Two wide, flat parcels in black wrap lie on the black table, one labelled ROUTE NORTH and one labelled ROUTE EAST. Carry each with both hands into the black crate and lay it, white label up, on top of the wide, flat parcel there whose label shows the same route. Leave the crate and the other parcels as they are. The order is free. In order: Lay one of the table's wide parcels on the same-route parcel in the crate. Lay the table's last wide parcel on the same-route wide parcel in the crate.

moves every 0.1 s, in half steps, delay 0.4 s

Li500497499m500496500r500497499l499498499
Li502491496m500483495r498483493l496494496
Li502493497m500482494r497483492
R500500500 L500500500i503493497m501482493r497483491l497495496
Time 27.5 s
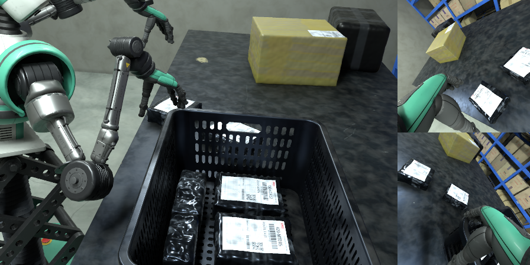C530 R480624498500600500578500563096t515488623i521606624m504606625r487607622l472604602e443644437 L471606588500600499422500437096t515512623i521394624m504394625r487393622l472396602e383583621

Li502493496m500483491r497484489l498495496
Li501493496m500485491r498485488l498495496
Li501493496m500488493r499487489l498495496
Lm500492496r499492492l498495496
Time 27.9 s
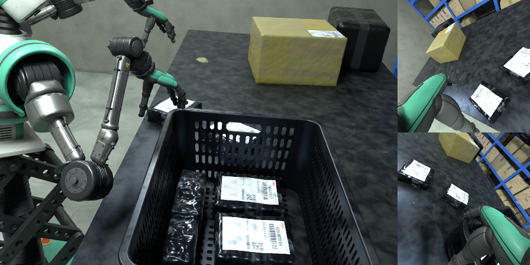C530 R480624498500600500578500563096t515488623i521606624m504606625r487607622l472604602e443644437 L470606588500600499422500437096t515512623i523389622m504377621r485377615l469392600e383583621

Li501493496m500494497r499495495l498495496
Li500493496m500494496l499495496
Li500493495m500494495l499497497
Li500493495m500494495
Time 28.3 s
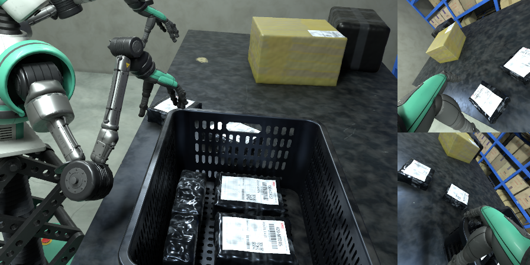C530 R480624498500600500578500563096t515488623i521606624m504606625r487607622l472604602e443644437 L471606588500600499422500437096t515512623i524383619m504358611r483359601l467388597e383583621

Li501493495m500495496l499498498
hold
R508492507502504501500e507482492 L504502500494496500500i501493495
R522484521504510501500e517452478 L513508499482488497500i501494495
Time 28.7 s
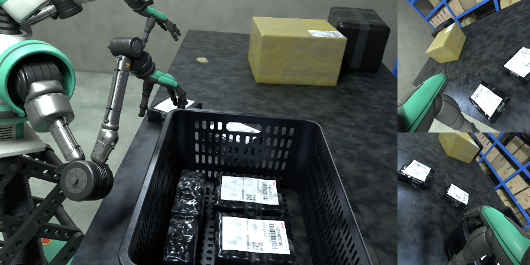C530 R480624498500600500578500563096t515488623i521606624m504606625r487607622l472604602e443644437 L471606588500600499422500437096t515513623i524377616m504350605r482355597l466384593e383583621

R540478536505516504500e524418464 L524518498468480494500i500494495l500499499
R557474549506522507500e533398468 L532524499457474495500i500494495
R563478555508526507500e537398482 L536526501453472495500i500494495
R563484553510528508500 L537528499451470494500i501494494
